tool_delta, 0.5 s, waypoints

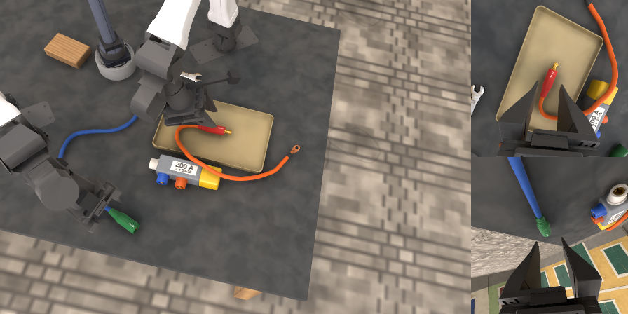R -187 804 227, 63 75 -21, 52 -20 83, 42. L 24 794 460, 38 92 -2, -2 -1 -100, 40. Camera 867, 9 91 41, 100 -10 0

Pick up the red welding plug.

R501504505498497498500 L490500502498502512500
